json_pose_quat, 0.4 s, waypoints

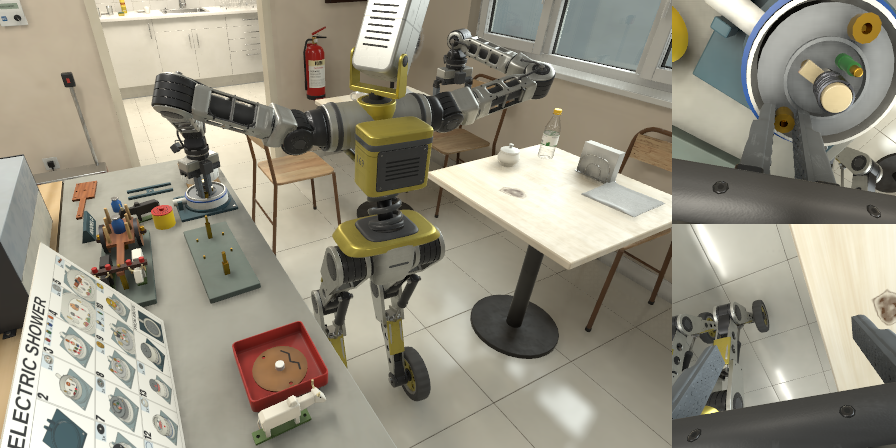R 288 -404 241, 0 0 -100, 0 -100 0, 110. L 266 464 67, 0 0 -100, 49 -87 0, 17. Base. Camera -966 480 697, 79 -29 -54, -34 -94 -1
{"right": {"position": [0.288, -0.404, 0.241], "rotation": [0.000, -1.000, 0.000, 0.000], "gripper": 0.110}, "left": {"position": [0.266, 0.464, 0.067], "rotation": [0.001, -0.967, -0.254, 0.000], "gripper": 0.017}, "base": [0.000, 0.000, 0.000]}

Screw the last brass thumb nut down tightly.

{"left": {"position": [0.265, 0.464, 0.067], "rotation": [0.000, -0.983, 0.184, -0.001], "gripper": 0.000}}
